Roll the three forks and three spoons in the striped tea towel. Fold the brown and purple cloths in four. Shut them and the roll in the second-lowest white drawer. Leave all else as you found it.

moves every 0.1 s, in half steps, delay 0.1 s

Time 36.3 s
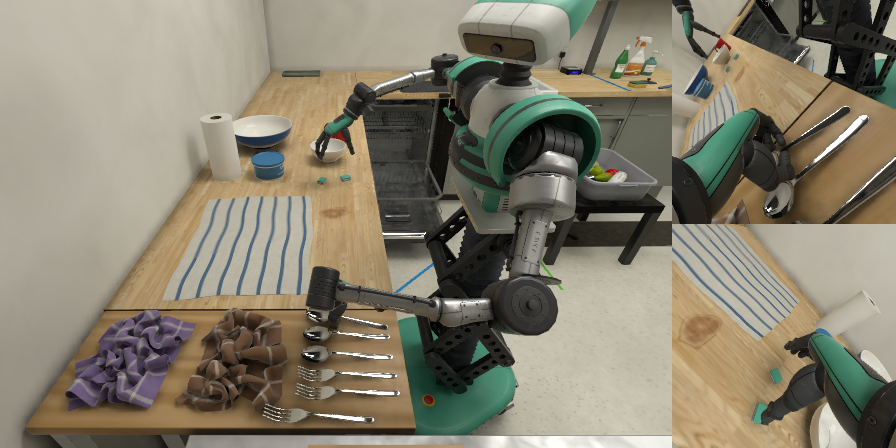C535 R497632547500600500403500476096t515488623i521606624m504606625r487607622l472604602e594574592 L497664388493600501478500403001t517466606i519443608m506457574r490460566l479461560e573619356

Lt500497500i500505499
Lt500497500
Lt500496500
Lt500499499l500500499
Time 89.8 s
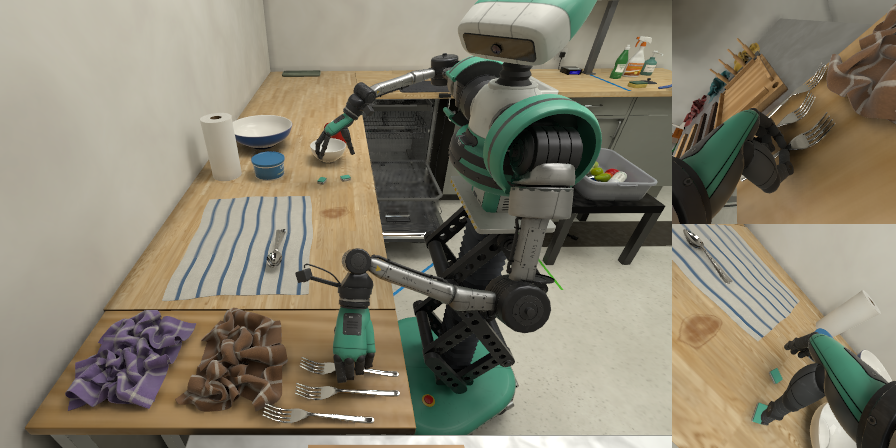C535 R497632547500600500403500476096t515488623i521606624m504606625r487607622l472604602e594574592 L500666356500600495508505600000t517463605i519447607m506456569r490460561l479460555e585638375

L500484500
L500480500m500500497r500499498l500499498
L500482500
L500488500
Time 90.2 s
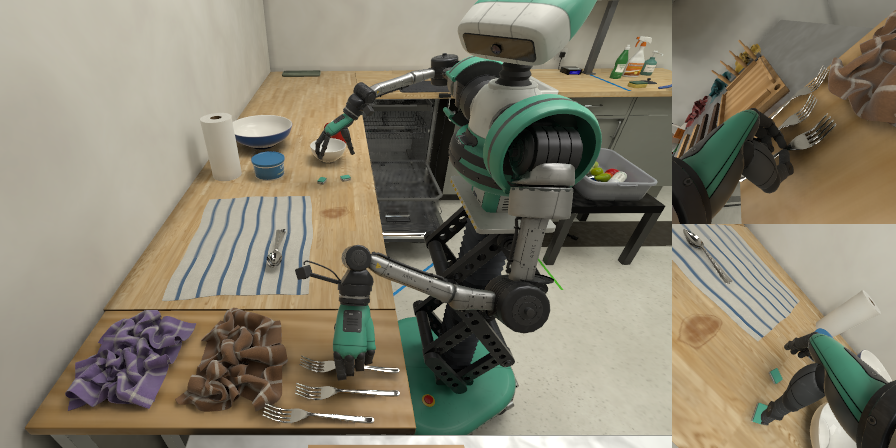C535 R497632547500600500403500476096t515488623i521606624m504606625r487607622l472604602e594574592 L500663356500600495508505600000t517464606i519447608m506456566r490460559l479460553e585638374

Lt501497499m500499500r499499499
hold
hold
L499482504500504500500
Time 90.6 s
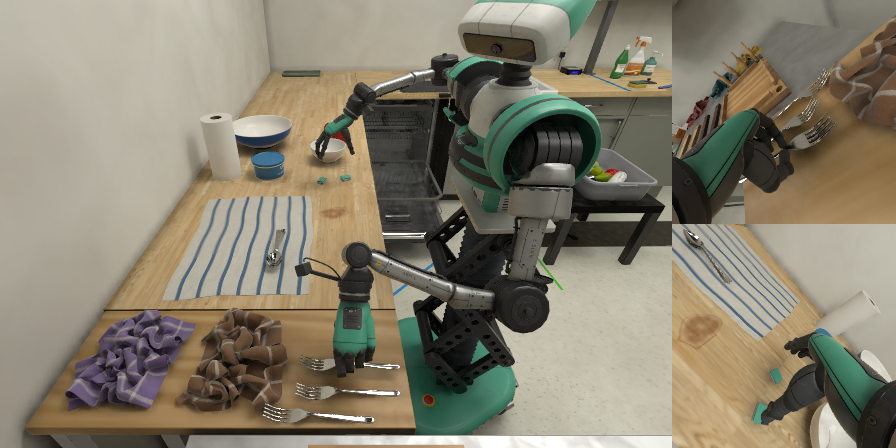C535 R497632547500600500403500476096t515488623i521606624m504606625r487607622l472604602e594574592 L500662356500600495508505600000t518463606i519447608m506455564r490458557l478459552e584637374

L496466510500508500500
L491458522500514500500
L487464532500520500500
L483472542500524500500
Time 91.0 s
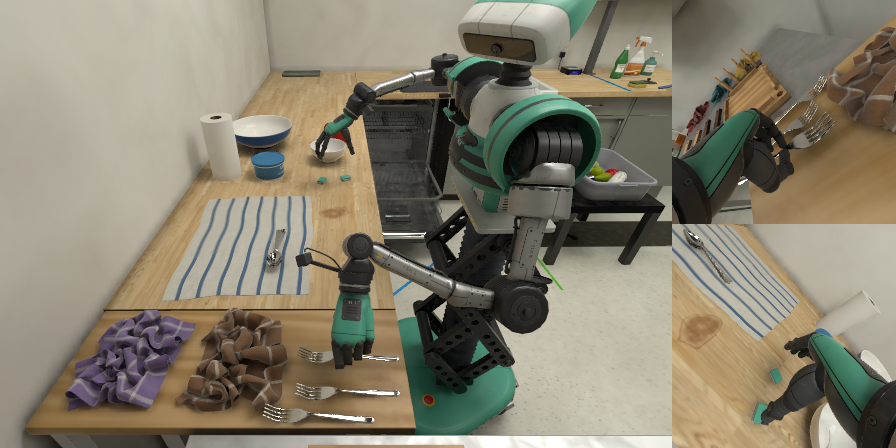C535 R497632547500600500403500476096t515488623i521606624m504606625r487607622l472604602e594574592 L499656358499600495514505599000t518463606i519447608m506455565r490458557l478459552e583637373

L481480548500524500500
L478486553500524500500e483496501
L474488558500524500500
L473490562500524500500
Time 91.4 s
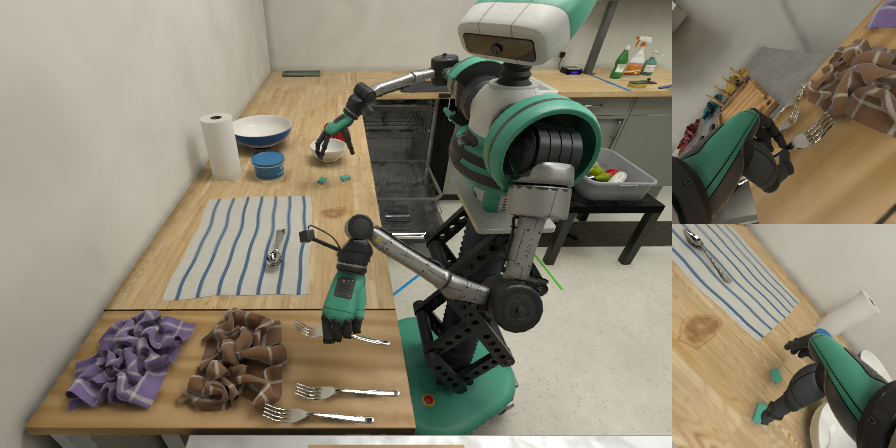C535 R497632547500600500403500476096t515488623i521606624m504606625r487607622l472604602e594574592 L495652368499600495531506595000t518463606i519447608m506455565r490458557l478459552e580636373

L470490568501524501500
L471490573501524501500
L469490575500524500500
L468492576500524500500
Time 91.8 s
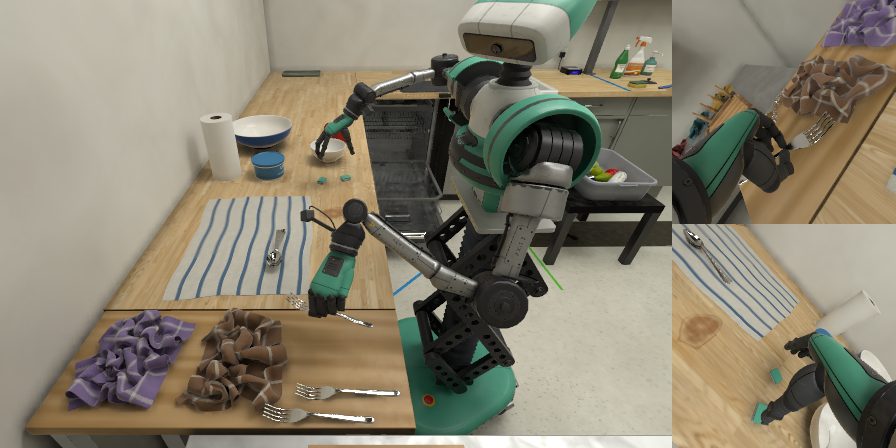C535 R497632547500600500403500476096t515488623i521606624m504606625r487607622l472604602e594574592 L489650382497600495547506588000t518463606i519447608m506455565r490458557l478459552e575636376

L466494578503524500500
L468496579503526500500e464496524
L467496581500526500500t500496498r500499500
L467496581500524500500
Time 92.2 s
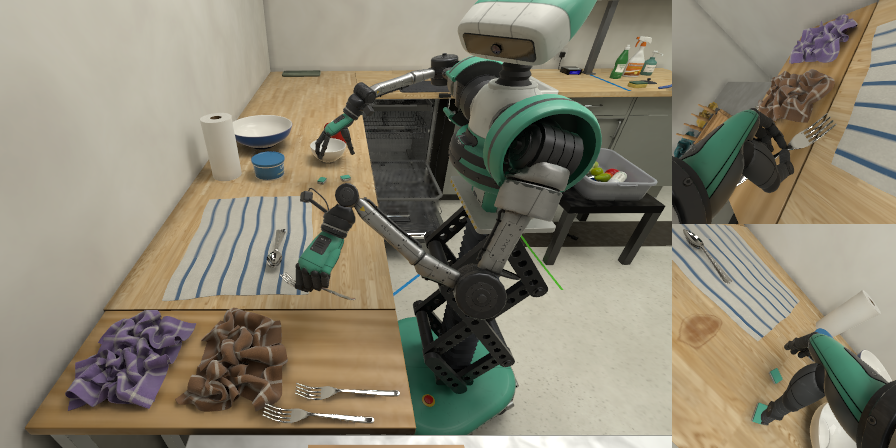C535 R497632547500600500403500476096t515488623i521606624m504606625r487607622l472604602e594574592 L482648398497600496562505579000t518463606i519447607m506455565r490458557l478459552e567636382

L467496581501524501500
L468498579501524501500
L469498578500524500500
L471498576501524501500
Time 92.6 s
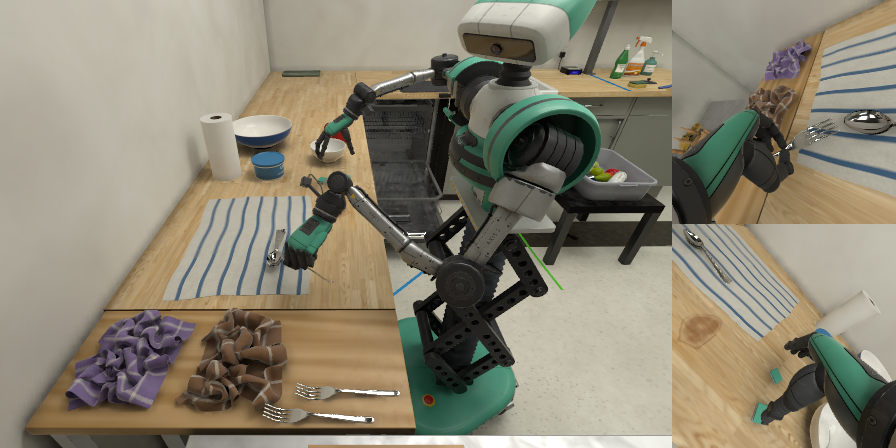C535 R496632547500600500403500476096t515488623i521606624m504606625r487607622l472604602e594574592 L475648415496600496575505566000t518463606i519447607m506455565r490457557l478459552e560635389

L473498573501524501500
L472500572500524500500
L469500572499522499500e467482530
L468500574500522500500e460472517
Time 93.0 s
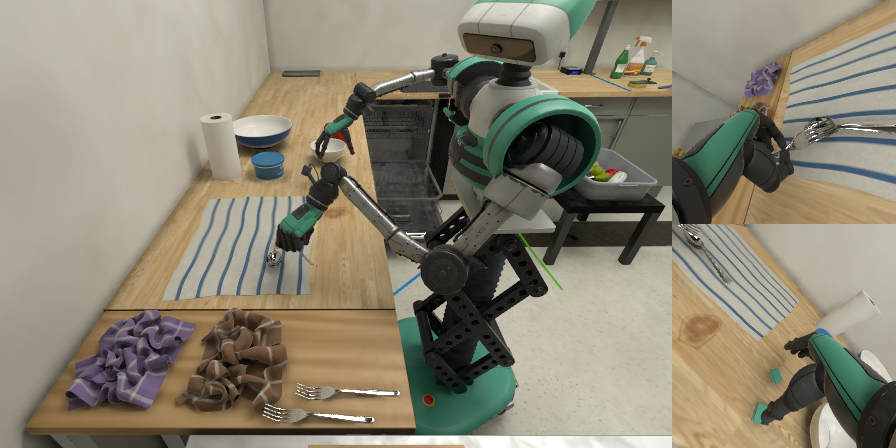C535 R497632547500600500403500476096t515488623i521606624m504606625r487607622l472604602e594574592 L469648431496600496585505553000t518463606i519447607m506455565r490457557l478459552e554634397

L466502575500522500500e461472519
L468504574500520500500e466476531
L466504575500520500500
L469506575499522501500
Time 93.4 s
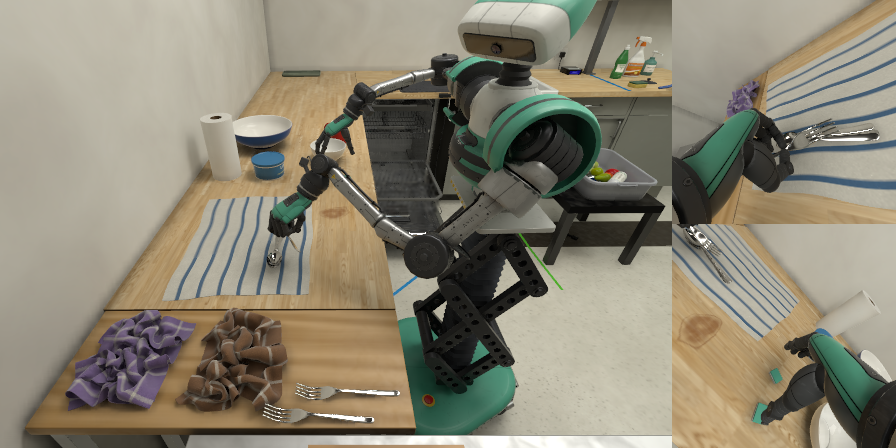C535 R496632547500600500403500476096t515488623i521606624m504606625r487607622l472604602e594574592 L462648447496600496592505539000t518463606i519447607m506455565r490457557l478459552e546628402

L472508575499522501500
L473508573500522500500
L475508572500522500500
L480512569499522501500e482476535
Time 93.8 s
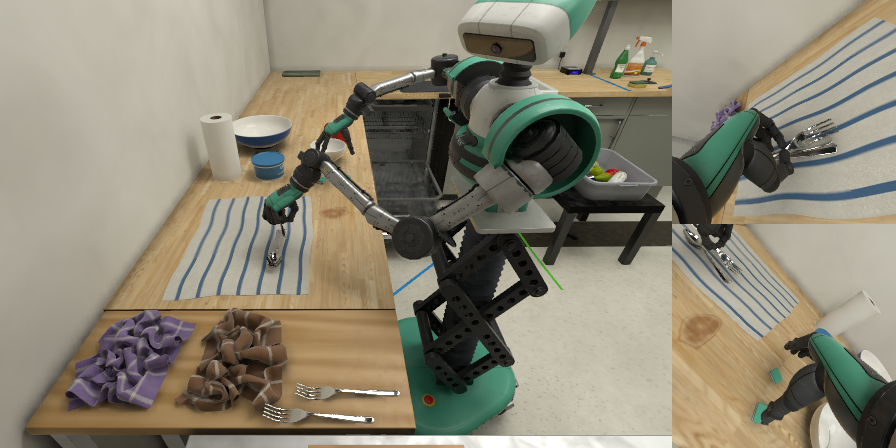C535 R497632547500600500403500476096t515488623i521606624m504606625r487607622l472604602e594574592 L456650462496600495597505524000t518463606i519447607m506455565r490457557l478459552e541623412

L487514567499522501500e477470522
L491518563497520500500e474464517
L495522558496518499500i500502500e474462519
L499526548494514500500e481468521
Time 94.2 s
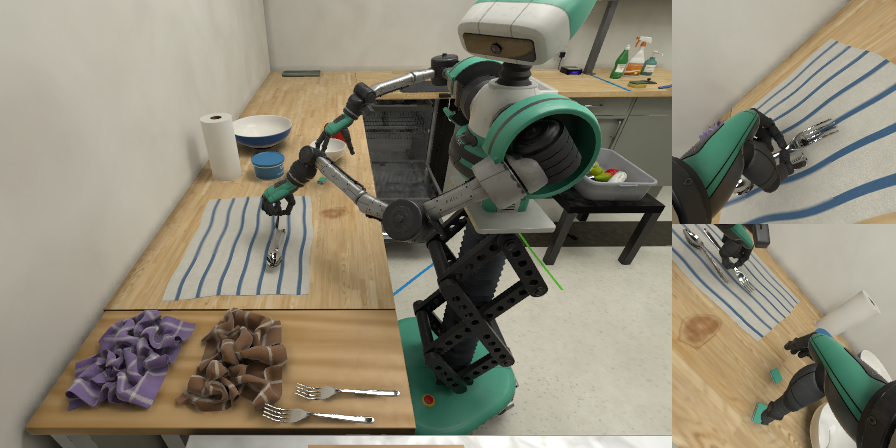C535 R497632547500600500403500476096t515488623i521606624m504606625r487607622l472604602e594574592 L453653477495600493599506508000t518463606i519447607m506455565r490457557l478459552e537617418

L500528533494510500500e488476516
L501518517497506500500t500495497
hold
L501498499500500500500
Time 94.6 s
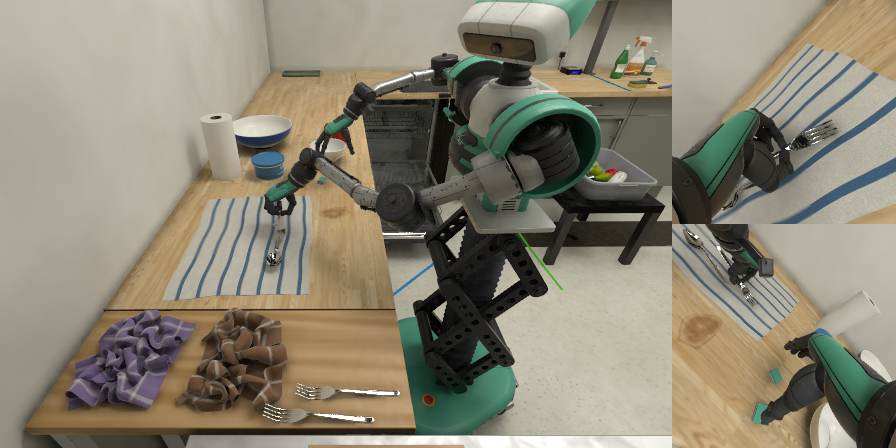C535 R496632547500600500403500476096t515488623i521606624m504606625r487607622l472604602e594574592 L453658484495599489600505500000t517463606i519447608m506455565r490457557l478459552e534612422

L500500497
hold
hold
hold
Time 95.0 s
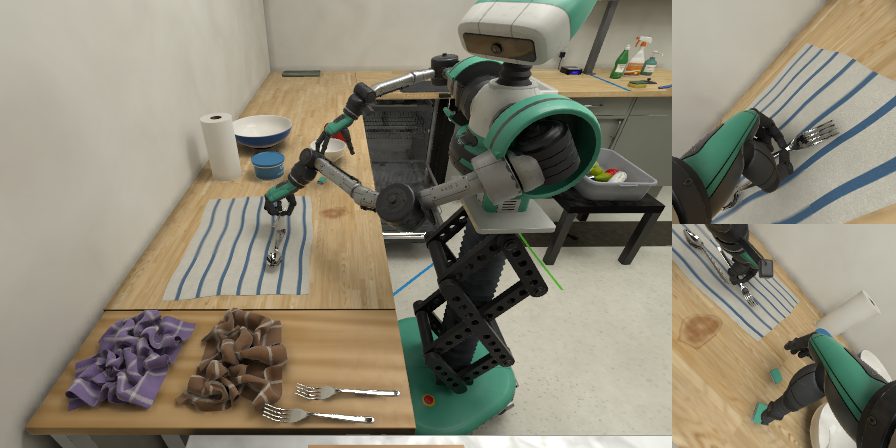C535 R496632547500600500403500476096t515488623i521606624m504606625r487607622l472604602e594574592 L452658484495599489600505500000t517463606i519447608m506455565r490457557l478459552e534612422

L500500500501500496500
L500502500502500491500e492488500
L500504500505500486500e487478502
L500506500506500481500e486472503
L499504501508500480500
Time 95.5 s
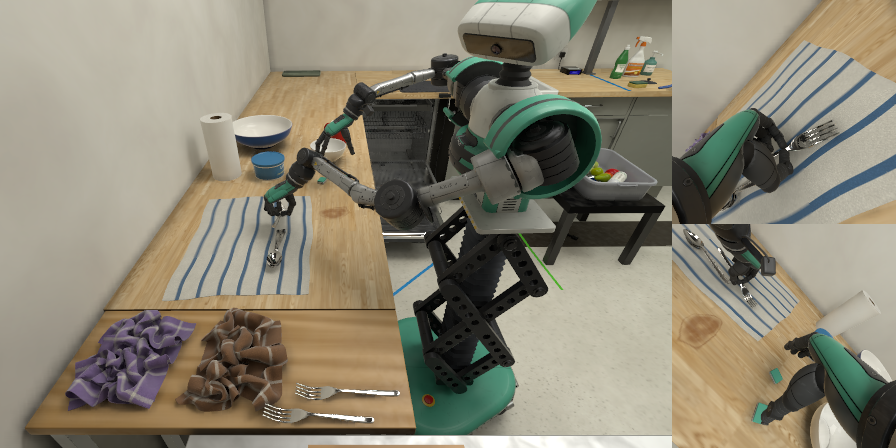C535 R497632547500600500403500476096t515488623i521606624m504606625r487607622l472604602e594574592 L453659484501600491600499501000t517463606i519447608m506455565r490457557l478459552e532609422

L499508501506500481500e488470513
L499508501506500481500e486466515
L497506497505498480500e490466520
L499506499506498479500
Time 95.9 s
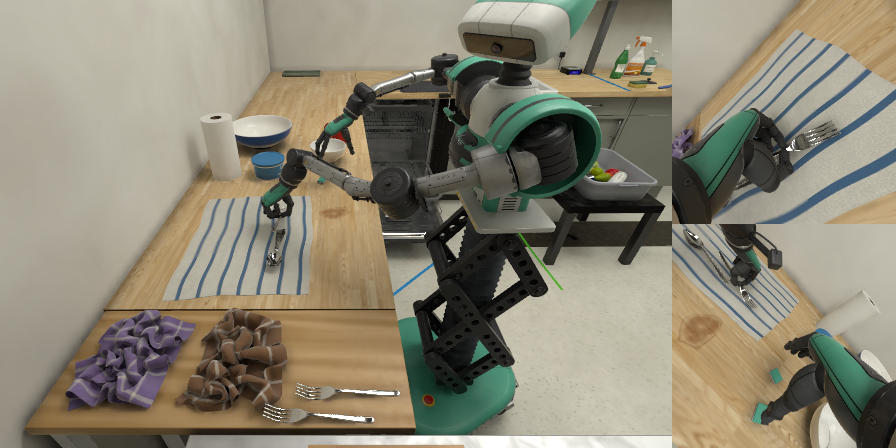C535 R496632547500600500403500476096t515488623i521606624m504606625r487607622l472604602e594574592 L453661484515599495599485500000t517463606i519447608m506455565r490457557l478459552e530603425

L499506501508500480500e497468533
L499506501506500484500
L499502499504500490500
L500500500503500494500
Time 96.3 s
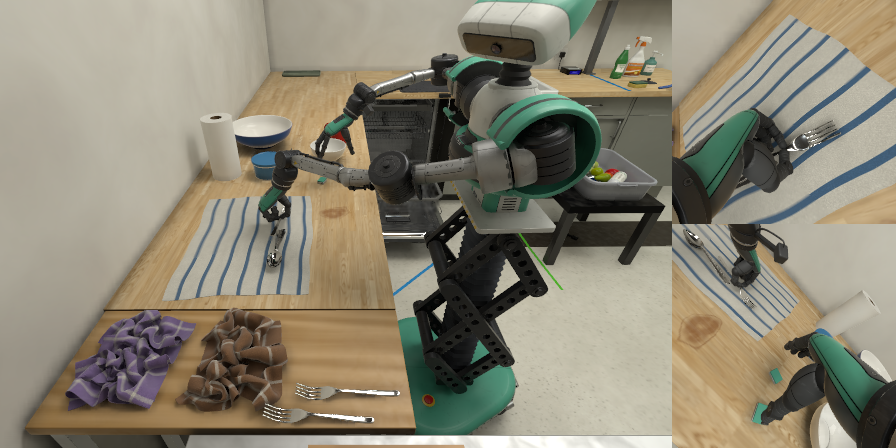C535 R496632547500600500403500476096t515488623i521606624m504606625r487607622l472604602e594574592 L453662484528596500596472500000t517463606i519447608m506455565r490457557l478459552e529597431

hold
hold
hold
Lt500498499i500502500
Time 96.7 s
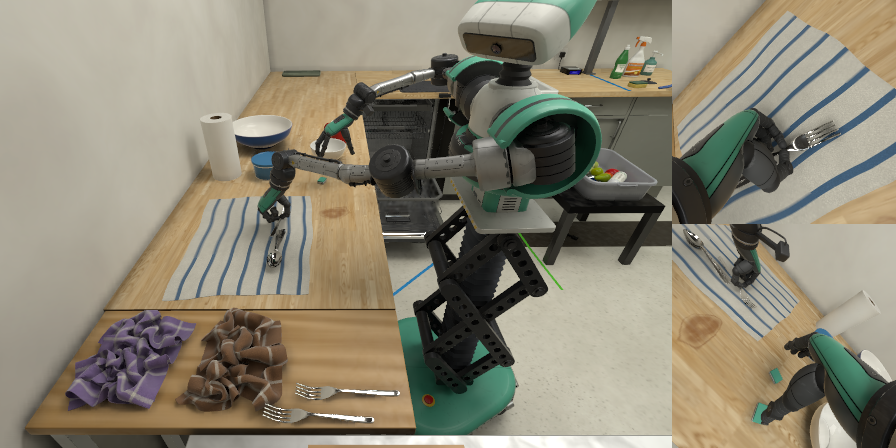C535 R497632547500600500403500476096t515488623i521606624m504606625r487607622l472604602e594574592 L453662484531595501595469500000t517463606i519447608m506455565r490457557l478459552e530595434

Lt500501500i500501500
Li500499500
Lt500502500i500498500
Lt500502500i500497500
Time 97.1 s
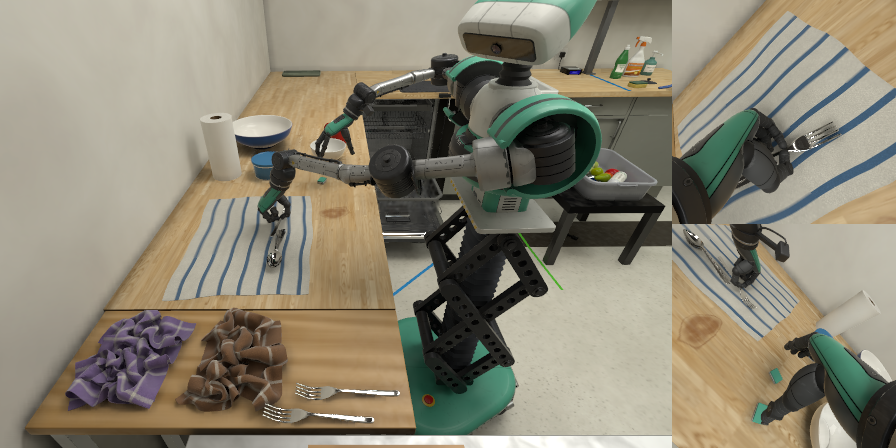C535 R497632547500600500403500476096t515488623i521606624m504606625r487607622l472604602e594574592 L453662484531595501595469500000t517464606i519447608m506455565r490457557l478459552e530595434

Lt500503500i499497500
Lt500505500i499491499m500501503r500500502l500501502
Lt501503500i499491498m500500503l500500503
Li499492498m500502505r500503504l500500504
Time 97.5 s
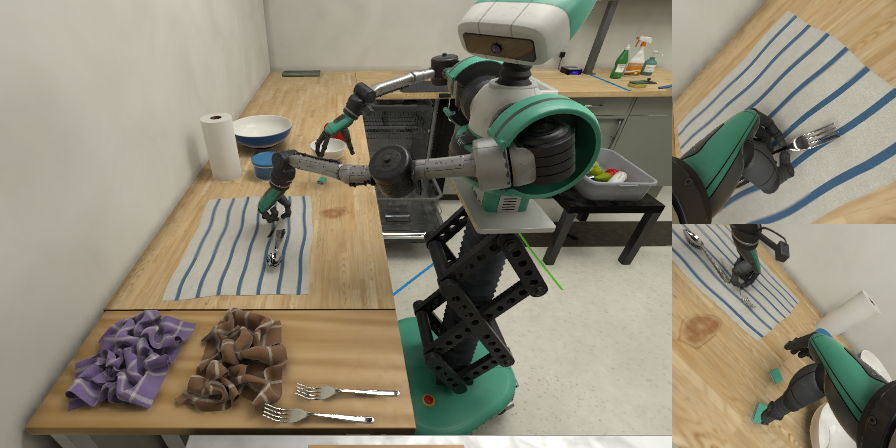C535 R496632547500600500403500476096t515488623i521606624m504606625r487607622l472604602e594574592 L453663484531595501595469500003t517467606i518442608m506455565r490457558l478459552e530595434

Li499496499m500500506r500501503l500500503
Lm500500506
Lr500500502l500500502
Li500501501m500500502r500500502
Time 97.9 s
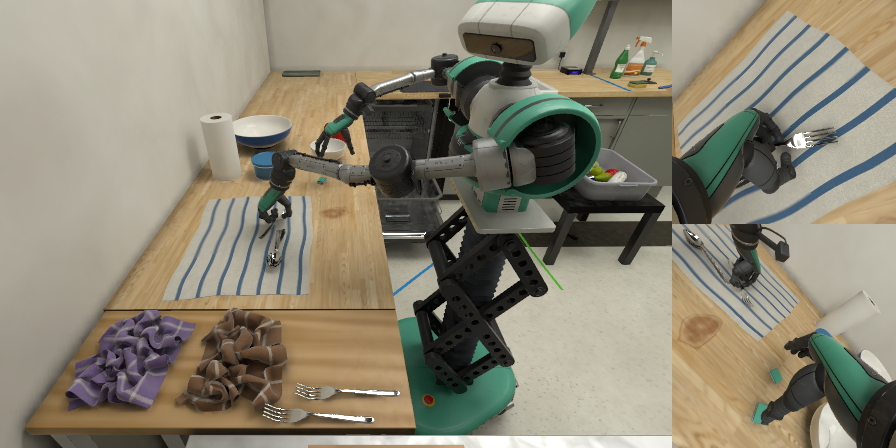C535 R496632547500600500403500476096t515488623i521606624m504606625r487607622l472604602e594574592 L453663484531595501595469500009t518468606i517434607m506456572r490459562l478459556e530595434

Li500502501r500500502
Li500503501r500500502l501501501
Li500503500r500500502
Li500503500
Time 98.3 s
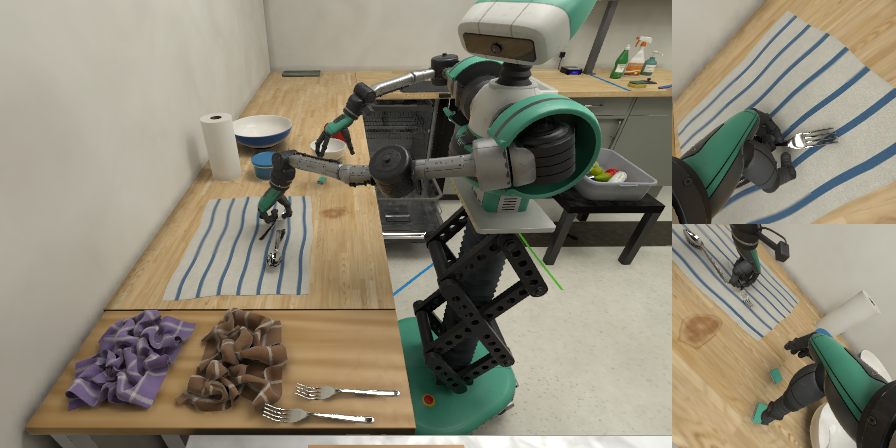C535 R496632547500600500403500476096t515488623i521606624m504606625r487607622l472604602e594574592 L453663484531595501595469500008t518469606i517435608m506456574r490459564l478459558e530595434

L500496500499500501500r500501501l500501501
L500480500499498507500i500502499e489502465
L501464499499494513500i500502499r500500501e482500443
L504462496498488514500e482492443
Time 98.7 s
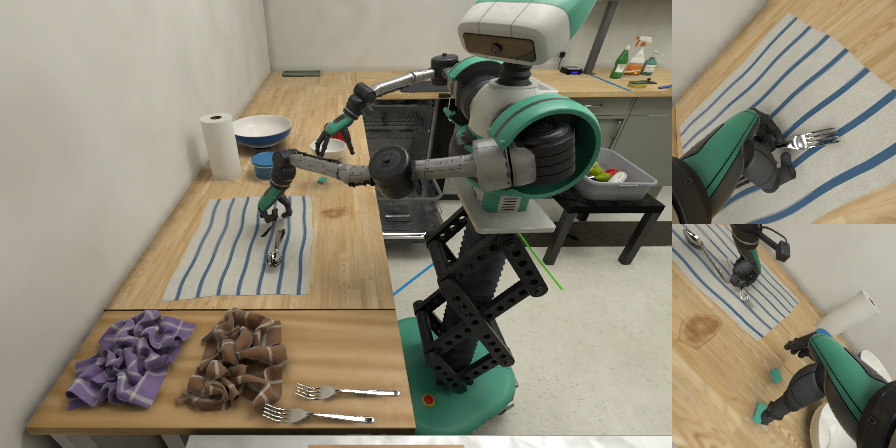C535 R497632547500600500403500476096t515488623i521606624m504606625r487607622l472604602e594574592 L453661484529596500596471501007t518468606i518437608m506456574r490460566l478461559e529595431

L508466491498482514500i500501500l501500500e487490452
L510478480498478511500i500499500e490496455
L511482467498476509500
L516488450496474504500
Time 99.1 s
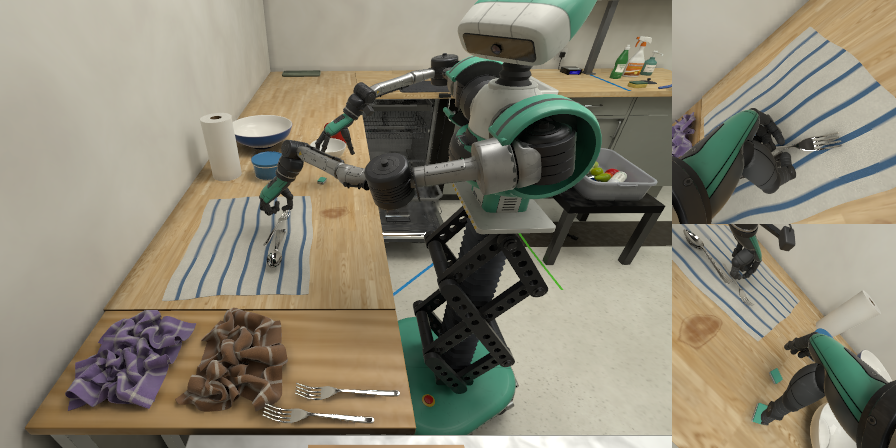C535 R496632547500600500403500476096t515488623i521606624m504606625r487607622l472604602e594574592 L454654482518598502598482512006t518468606i518438608m506456574r490460566l479461559e526594420

L520490437496474504500
L522490423497474506500
L526490413497474506500
L530492403496472504500e511502415
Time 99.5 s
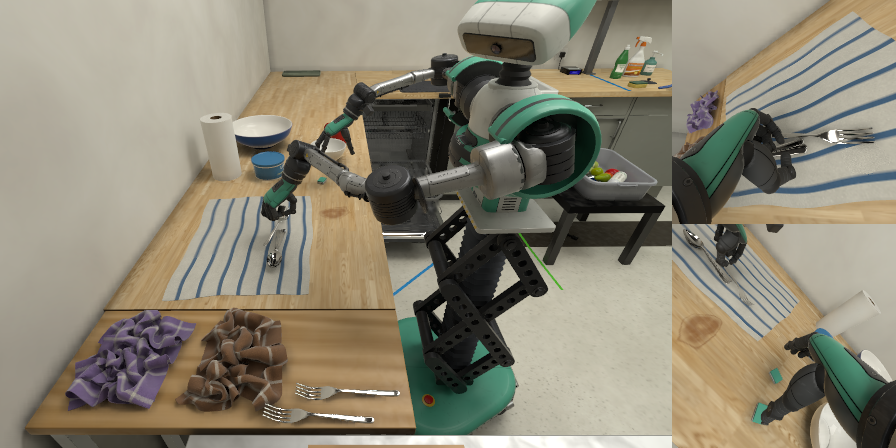C535 R496632547500600500403500476096t515488623i521606624m504606625r487607622l472604602e594574592 L457652470513599503594487531007t518468606i518437608m506456574r490460566l479461559e525596406

L531494398496472504500e515500413
L532494391496474504500e522500411
L535496388496474504500
L533494387496474504500
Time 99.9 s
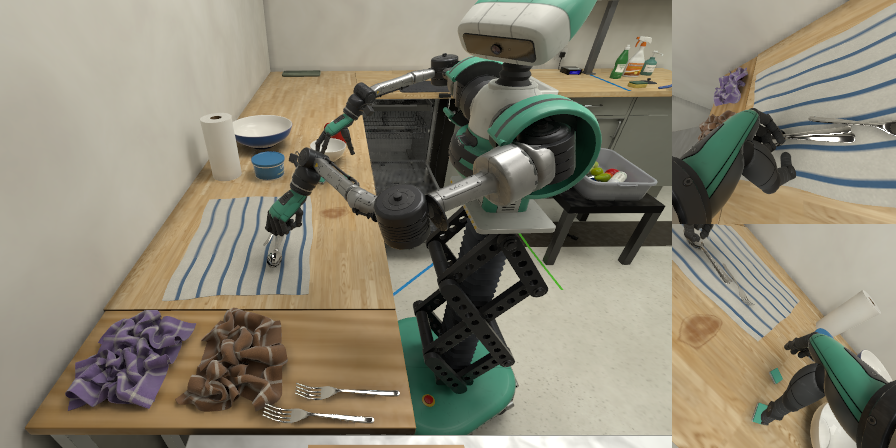C535 R497632547500600500403500476096t515488623i521606624m504606625r487607622l472604602e594574592 L464651449508600503587492549007t518468606i518437608m506456574r490460566l479461559e529597388

L535498388496474504500
L535498391496474504500e541494426
L534498395496472504500e541490432
L531498401496472504500e541490440
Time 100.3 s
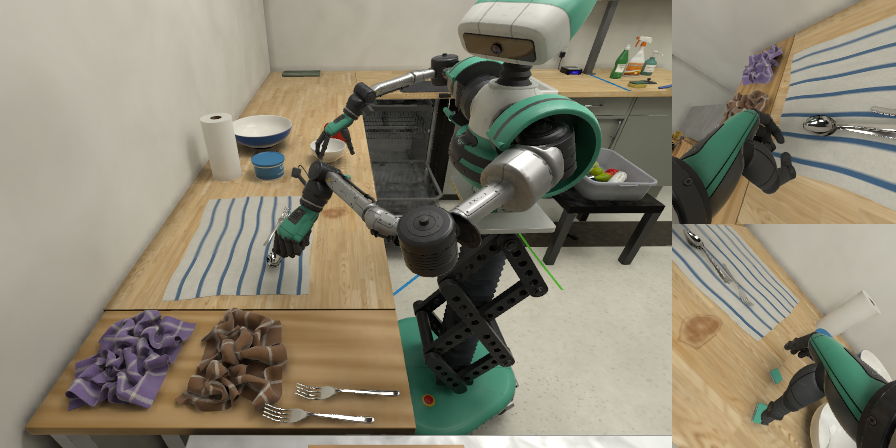C535 R497632547500600500403500476096t515488623i521606624m504606625r487607622l472604602e594574592 L471650426503600502576497565007t518468606i518437608m506456574r490460566l479461559e537597370

L529500407496474504500
L527500411496474502500
L529502415497474500500
L529504418499474499500
